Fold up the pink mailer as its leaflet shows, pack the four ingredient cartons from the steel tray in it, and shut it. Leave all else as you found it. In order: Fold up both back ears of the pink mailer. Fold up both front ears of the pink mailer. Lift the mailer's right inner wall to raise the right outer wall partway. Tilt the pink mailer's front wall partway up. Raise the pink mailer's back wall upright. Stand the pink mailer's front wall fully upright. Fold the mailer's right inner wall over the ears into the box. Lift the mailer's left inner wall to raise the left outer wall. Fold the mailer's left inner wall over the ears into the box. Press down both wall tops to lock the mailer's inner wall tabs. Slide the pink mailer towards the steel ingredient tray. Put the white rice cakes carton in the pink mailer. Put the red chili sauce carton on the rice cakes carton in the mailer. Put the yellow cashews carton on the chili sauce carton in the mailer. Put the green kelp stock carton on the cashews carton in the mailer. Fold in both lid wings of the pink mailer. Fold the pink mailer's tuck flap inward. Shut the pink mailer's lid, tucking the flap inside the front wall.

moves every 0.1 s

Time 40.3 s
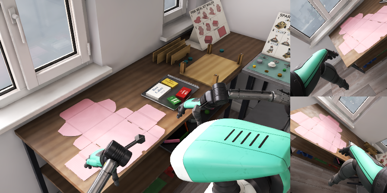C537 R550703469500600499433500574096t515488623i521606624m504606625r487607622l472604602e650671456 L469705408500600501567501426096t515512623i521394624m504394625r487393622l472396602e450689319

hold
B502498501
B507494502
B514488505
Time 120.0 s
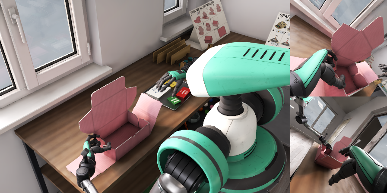C537 R533718540448575459441434454096t515490624i521603625m504604625r488604622l472601604e626698515 L457733476568514572573500432038t518490613i514418614m507456574r490460566l479461560e491719357

R497542503498494501500
R492543494500497499500e486511497 Lt482503497i494491500
R491535493 Lt482504497
R494519497 Lt482505497
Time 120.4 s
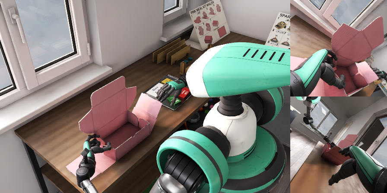C537 R531734539449574455445432451096t515490624i521603625m504604625r488604622l472601604e619703514 L457733476568514572573500432038t517490613i514418614m507456574r490460566l479461560e491719357

Lt482506497
R498502500
hold
Li495491501
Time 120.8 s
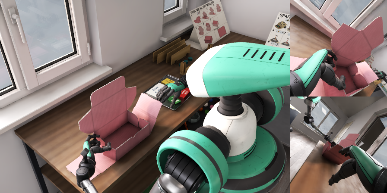C537 R531735539450574455445433451096t515490624i521603625m504604625r488604622l472601604e619704514 L457733476568514572573500432040t517492612i514417614m507456574r490460566l479461560e491719357

hold
hold
hold
hold
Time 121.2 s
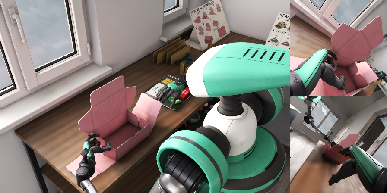C537 R531735539450574455445433451096t515490624i521603625m504604625r488604622l472601604e619704514 L457733476568514572573500431041t517492612i515416615m507456574r490460566l479461560e491719357

L499518501501500501500i495493499
L498518502502501502500
L498518502
hold
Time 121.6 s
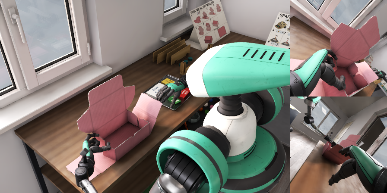C537 R531735539450574455445433451096t515490624i521603625m504604625r488604622l472601604e619704514 L456733477568514572572503431041t517492612i515417614m507456574r490460566l479461560e491720359

hold
L501518499500499500500i495494500
hold
hold
Lt482503498
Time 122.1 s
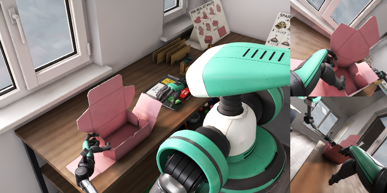C537 R531735539450574455445433451096t515490624i521603625m504604625r488604622l472601604e619704514 L456733477568514572572503431041t517492612i515416614m507456574r490460566l479461560e491720359

R497501500
R493498493500502500500
R488495485500503500500t500502500i500498500m500497500r500498500l500499500 Li495495500
R483490481499501500500t500506502m500498501
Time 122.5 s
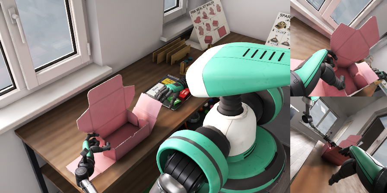C537 R529734536449574457444433452096t515490624i521602625m504603625r488604622l472600604e621704512 L456733477568514572572503431040t517491612i515416614m507456574r490460566l479461560e491720359

R478487480498498501500t500503500m500497500l500499501
R473487476497496503500t500504501i500498501m500498500r500497500
R469489473496495504500t500511502i500493502m500496500r500494500l499500500 Lt483504498
R468493471496496504500t500523503i500486502m500494500r500495500e484508497
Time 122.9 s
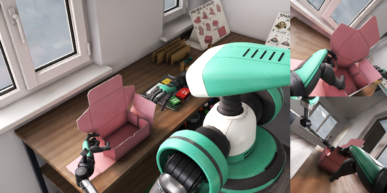C537 R517728524448570451450428452082t515501626i521596627m504599625r488598622l472598605e617707511 L456733477568514572572503431040t516491612i515417614m507456574r490460566l479461560e491720359

R469496471497497502500t501525502i500487501m500493500r500496500l500498501 Li495495499
R470500471498498501500t501524499i500488501m500493501r500497500l500498501 Li496495499
R471503472500498500500t501515497i500492500m500495500r500496500l500497502
R474507476502499498500t500511496i500492499m500495500l500497501 Li496495500
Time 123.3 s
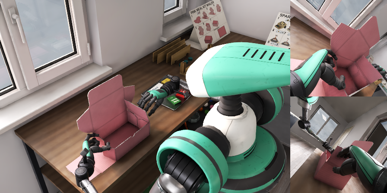C537 R506727512449569448452427451041t516529626i521580628m504590625r488594622l472595607e611710510 L456733477568514572572503431039t517491612i515417613m507456574r490460566l479461560e491720359

R478509480504499496500t499486498i500498497m500487499r500486500l501486503
R483511484507499492500t499477500i500507498m500495500r500493500l500495502 Lt484504498
R486511488511499489500t499489500i500500499m500491500r500488500l500495500 Li495495501
R489512491513498488500t500494499i501504499m500501500r500498500l500497499
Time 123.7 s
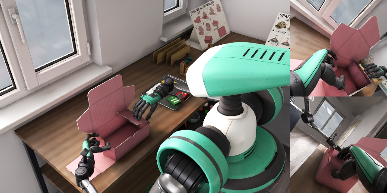C537 R500731506459580456445440442051t515514625i521581625m504579625r488581622l473583610e607710510 L456733477568514572572503431039t517491612i515417614m507456574r490460566l479461560e491720359

R491513493513498488500t500496500i500503500m500504501r500502500l500502499
R493513496512498487500t500494500m500508500r500505500l499505499e492487511
R495511497512499486500t500498500i500500501m500503500r500501500l499502499 L501518500
R497510498512499486500t500501500 Li495496500
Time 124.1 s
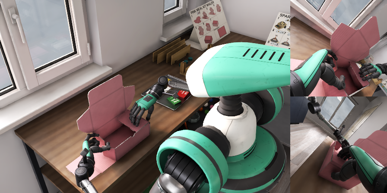C537 R499736504476592470437462432060t515509624i521584625m504586625r488584622l472585609e603705515 L456733477568514572572503431039t517491612i515417614m507456574r490460566l479461560e491720359

R497511499511499487500t500503500i500499500m500501500r500497500l500498500
R498511500509499488500t500505500i500498500m500499500r500496500l500497500
R499510500508500490500t500507500i500497500m500498500 Li495495500
R499510501506500491500t500507499i500496500m500497500r500497500l500497500
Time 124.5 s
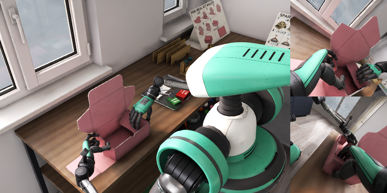C537 R500740504491598483433481428052t515516624i521582625m504585625r488581622l472582609e599702517 L456733477568514572572503431039t517491612i515418614m507456574r490460566l479461560e491720359

R499510501505499492500t500506499i500496500m500497500r500499500l500497500 Lt483504498
R499510502503499493500t500505500i500495500m500496500r500499500l500496500
R500510502502500495500t500504500i500495500m500496500r500499500
R501509502501500496500t500504500i500495500m500496500l500497500
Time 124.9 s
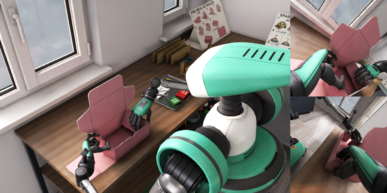C537 R501743505499599487433490427042t515522624i521577625m504580625r488579622l472578609e597701517 L456733477568514572572503431039t517491612i515418614m507456574r490460566l479461560e491720359

R500509502500500496500t500504500i500495500m500497500l500496500
R500510503502500493500t500504500m500497500r500499500
R500512503504500491500i500495500m500497500l500497500 Li495494499
R499510502505500491500t500503499i500495499m500496500l500497500
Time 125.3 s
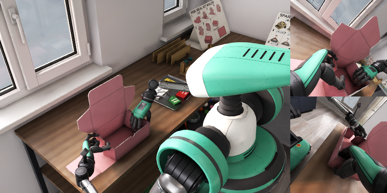C537 R502747505509599490432499427034t515526624i521573625m504576625r488578622l472574609e594700517 L456733477568514572572503431039t517491612i515418614m507456574r490460566l479461560e491720359

R499507502505500493500t500504499i500495499m500496500r500499500l500496500
R499504503504500496500t500505499i500495499m500497500
R499503503t500505499i500496500m500498500r500499500
R500502503499499501500t500505499i500495500m500497500r500498500l500498500
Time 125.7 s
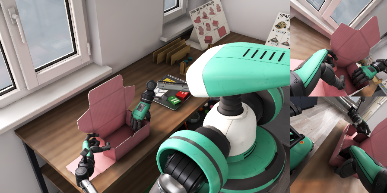C537 R503748506514599494432505427024t516531623i521569625m504572625r488578622l472570609e592699517 L456733477568514572572503431039t517491612i515418614m507456574r490460566l479461560e491720359

R500502503496500503500t500506499i500495499 Li495493500
R500502504494500505500t501507499i500494499m500497499r500498500l500498500
R500501503493500506500t501507498i500494499m500497499r500498500l501497500
R500501503493500506500t500507498i500493499m500496499r500498499
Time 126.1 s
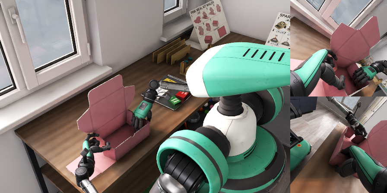C537 R503748507506599486432494427016t516536622i521565625m504568624r488575622l472567609e595701517 L456733477568514572572503431039t517491612i515417614m507456574r490460566l479461560e491720359

R500501503493500506500t500508498i500493499r500497499l500498500 L501518499i495493501
Rt501509498i500493499m500497500l500498500
R498501501498500501500t501509497i500493498m500497500l500498500
Rt501511496i500491497m500496499r500499500l500497500
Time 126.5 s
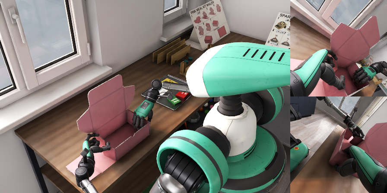C537 R503748507502598482433488427010t516538622i521562625m504565624r488573621l473565609e597702516 L456733477568514572572504431040t517491612i515416615m507456574r490460566l479461560e491720359

Rt501512496r500499500 Li495495500
Rt501513496i499492498m500497500r500498500
R497501499501500498500t500507498i500497499m500499500r500499500
R495501498505500495500t500500499i500501500m500501500r500501500l500501500
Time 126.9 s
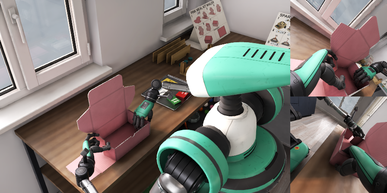C537 R504748507503598483432490427006t516539622i521560624m504561623r488571621l472563609e597702516 L456733477568514572572504431040t517491612i515417615m507456574r490460566l479461560e491720359

R494501497508500493500t500498500i500502500m500503500r500502500l500502500
R494501496509500492500t500498499i500503500m500504500r500503500l500503500
R495501497508500493500t499494502i500503501m500499502r500496501l500495500 Li495495500
R496502499505500495500t499495502i500503501m500499502r500496501l500495500
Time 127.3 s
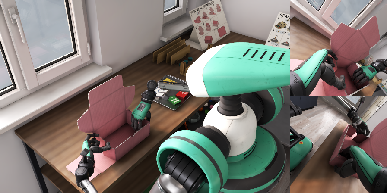C537 R502748506513599494432505427018t515531623i521564625m504564625r488571622l472562609e593700517 L456733476568514572572504431040t517491612i515417615m507456574r490460566l479461560e491720359

R498502501501500498500t500496502i500503501m500501502r500496500l500495500 Li494496500
R500502503498500501500t501510498i500496499m500500499r500493500l500502500
R500502504495500504500t503525491i499487496m500495497r500490500l501501500
R500502504493500505500t504534485i499481494m500491496l501499500 Li495495499
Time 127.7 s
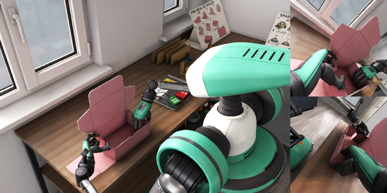C537 R503748507510599491432500426007t516538622i521559624m504561623r488562622l473562609e593700517 L456733477568514572572504431039t517491612i515418615m507456574r490460566l479461560e491720359

R499500502492500506500t503528486 Lt482504498
R499500501492500507500t503525488i500487495m500495499r500498500 Li495494499
R498500501494500506500i500486494m500494498r500495498l500498499
Rr500494498
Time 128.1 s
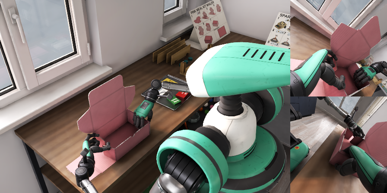C537 R504748507502598482433488427004t516540622i521558624m504559623r488559622l473560609e596702516 L456733477568514572572503431039t517491612i515418614m507456574r490460566l479461560e491720359

Rt502524488
Rl500499500 Li495493500
hold
L502515501
L505507504t483504497
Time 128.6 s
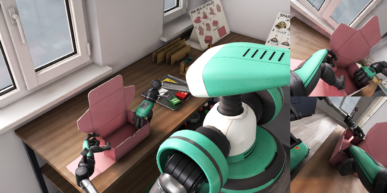C537 R504748507502598482433488427004t516540622i522558624m504559623r487559622l473560609e596702516 L457733477568514572573503431039t516491612i514417614m507456574r490460566l479461560e491720358

L504498502
L496487492
L487478479501500501500t489504498i497500500
L479473468502501502500t494504499i500505500
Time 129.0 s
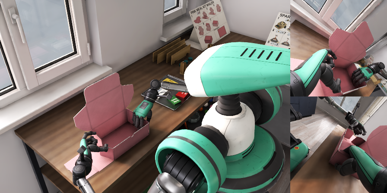C537 R503748507502598482433488427003t516540622i522559624m504559623r487558622l473560609e596702516 L454726472568515572572502431046t501495609i513411614m507456574r490460566l479461560e489717354

L476477466501504507500t511490497i502510493
Rt501523489m501494497r501495498l500499500 L477487472500510516500t515488497i503515493
L480496480498515523500t512489497i501506495e479486508
Re501497502 L483503486498517527500t506494499i501504499e477485514
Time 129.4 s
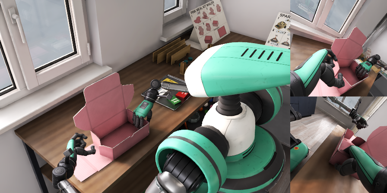C537 R503748507502598482433488427003t516540622i522559624m505559623r488558622l473559609e596702516 L445722461572533561558518421028t515483606i516424608m507456574r490460566l479461560e484712352

L486506489497518528500t502495500i500503500
L488507490497518528500t501497500i501504499l500500499
L488507490497517528500t500501500i500501500
Rt500522490m500493497l500499500 L488508490498517528500t500499499i500503499
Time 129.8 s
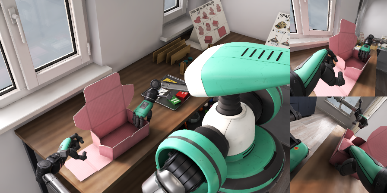C537 R503748507502598482433488427003t517540622i522559624m505559623r488558622l473559609e597701517 L439726456565563542526533409023t516480607i517428607m507456574r490460566l479461559e476706358

L489509489497517528500t500494498i501507498m500500497r500500498l500499498
L490509489497517528500t500501500i500501500m500501500r500500501l500500501
R501500500 L489510488497517528500t500501501i499497501r500500501l500500501
L489510488497518528500
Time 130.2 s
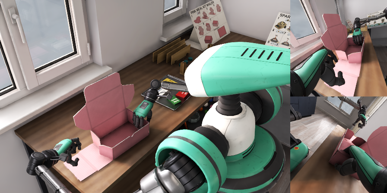C537 R503748507502598482433488427003t516540622i522559624m504558623r488558621l473559609e597701517 L434731451543587526490533406021t516479606i517429607m507457574r490460566l479461560e471701362

L489511488497518528500
L490513488497517528500i500499500
L491521489498515525500
L495535492499511517500
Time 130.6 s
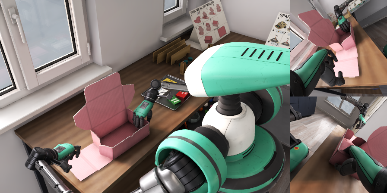C537 R503748507502598482433488427003t516540622i522559624m504558623r488558621l473559609e597701517 L428739446513598517458520412022t516479607i517427607m507457574r490460566l479461560e470699362

L498537496499506509500
L500522499
Rt499522490 L500506500
hold
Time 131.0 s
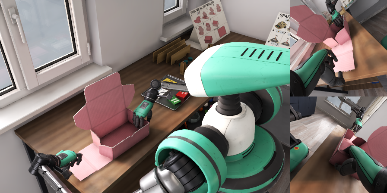C537 R503748507502598482433488427003t516540622i522559624m504558623r488558621l473559609e597701517 L428747445508598516454518413022t516479607i517427607m507457574r490460566l479461560e471701362

hold
L500499500
hold
L501498500
L502498499
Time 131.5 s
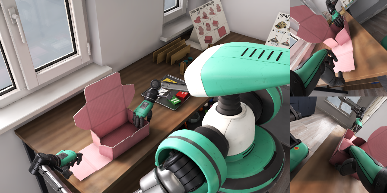C537 R503748507502598482433488427003t516540622i522559624m504558623r488558621l473559609e597701517 L428746445508598516454518413022t516479607i517427607m507457574r490460566l479461560e471701362

hold
Rt498521490m500493496
hold
hold
L516501512501505500500
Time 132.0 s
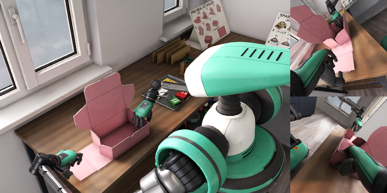C537 R503748507502598482433488427003t516540622i522559624m504558623r488558621l473559609e597701517 L429746445509598516454518413022t516479607i517427607m507457574r490460566l479461560e471701362

L531503524502509499500e502505507
L539505530502511499500
L536504528502509499500
L529503524501506499500
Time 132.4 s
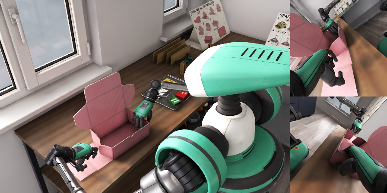C537 R503748507502598482433488427003t516540622i522559624m504558623r488557621l473559609e597701517 L444748457512598517443521421022t516479607i517427607m507457574r490460566l479461560e472704366

L522501520
L518500518
L514500513
Rt498520491m501492496r500495498 L495498498501500500500
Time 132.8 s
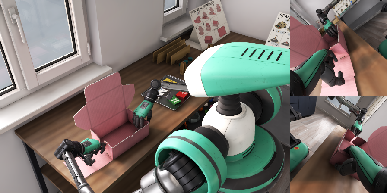C537 R503748507502598482433488427003t516540622i522559624m504558623r488557621l473558609e597701517 L451748463513598516442521421022t516479607i517427607m507457574r490460566l479461560e474706369

L473496481
L459495473500498500500
L455496474499497501500
L452497478498495502500
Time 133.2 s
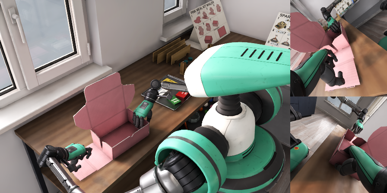C537 R503748507502598482433488427003t516540622i522559624m505558623r487557621l473558609e597701517 L434747453511598517444520420022t516479607i517427607m507457574r490460566l479461560e471702369

L454497482497493502500
L470498490
hold
hold
